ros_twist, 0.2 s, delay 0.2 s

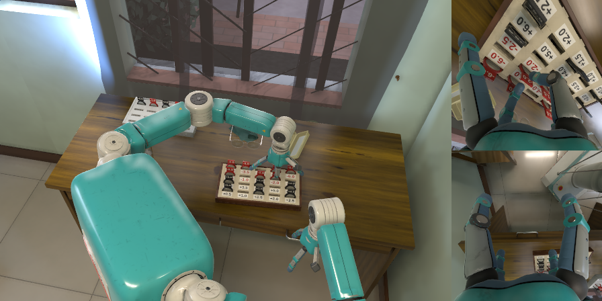R 397 -277 181, 0 0 -100, 0 100 0, 126, tips 0 -73 123, 72 0 123, 0 72 123, -72 0 123. L 555 76 69, 0 0 -100, -63 -78 0, 15, tips 0 14 123, 89 0 114, 0 -14 123, -91 0 113. Base. Camera -80 -592 1197, 35 56 -75, 85 -53 0

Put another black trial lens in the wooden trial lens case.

right_twist: {linear: {x: 0.000, y: 0.000, z: 0.000}, angular: {x: 0.00, y: 0.00, z: 0.00}}
right_gripper: {position: 0.126}
right_thumb: {thumb_x: 0.000, thumb_y: 0.000, thumb_z: 0.000}
right_index: {index_x: 0.000, index_y: 0.000, index_z: 0.000}
right_middle: {middle_x: 0.000, middle_y: 0.000, middle_z: 0.000}
right_ring: {ring_x: 0.000, ring_y: 0.000, ring_z: 0.000}
left_twist: {linear: {x: -0.028, y: 0.083, z: 0.061}, angular: {x: 0.00, y: 0.00, z: 0.00}}
left_gripper: {position: 0.017}
left_thumb: {thumb_x: 0.000, thumb_y: 0.000, thumb_z: 0.000}
left_index: {index_x: 0.000, index_y: 0.000, index_z: 0.000}
left_middle: {middle_x: 0.000, middle_y: 0.000, middle_z: 0.000}
left_ring: {ring_x: 0.000, ring_y: 0.000, ring_z: 0.000}
cmd_vel: {linear: {x: 0.000, y: 0.000}, angular: {z: 0.00}}
